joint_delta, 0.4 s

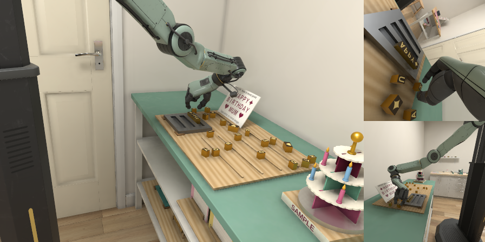R joints 6 44 33 43 -101 -163, 658 98 48, 27 45 -85, -83 56 4, 16, tips 20 32 149, 21 81 150, 8 52 89, -13 49 80. Torso joints 716. Base. Camera -246 -674 452, 68 63 -38, 70 -71 6

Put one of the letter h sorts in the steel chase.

R502514451495525476493t500506500i500495500m500500500r500500500 B500500500
